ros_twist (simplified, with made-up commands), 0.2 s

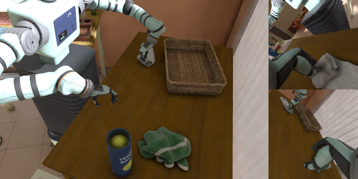R 431 -299 950, 7 6 -100, 77 64 9, 44, tips 13 11 104, 18 68 105, 4 68 106. L 459 196 823, 2 1 -100, 51 86 2, 1, tips 14 -27 105, 18 -41 105, 7 -40 105. Base. Camera 686 -743 1514, -21 68 -70, 96 29 0

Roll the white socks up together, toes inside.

right_twist: {linear: {x: -0.001, y: 0.002, z: 0.001}, angular: {x: 0.00, y: 0.00, z: 0.00}}
right_gripper: {position: 0.045}
right_thumb: {thumb_x: 0.000, thumb_y: 0.000, thumb_z: 0.000}
right_index: {index_x: 0.000, index_y: 0.000, index_z: 0.000}
right_middle: {middle_x: 0.000, middle_y: 0.000, middle_z: 0.000}
left_twist: {linear: {x: 0.002, y: 0.044, z: 0.047}, angular: {x: -0.39, y: 0.14, z: 0.51}}
left_gripper: {position: 0.000}
left_thumb: {thumb_x: 0.000, thumb_y: 0.000, thumb_z: 0.000}
left_index: {index_x: 0.000, index_y: 0.000, index_z: 0.000}
left_middle: {middle_x: 0.000, middle_y: 0.000, middle_z: 0.000}
cmd_vel: {linear: {x: 0.000, y: 0.000}, angular: {z: 0.00}}
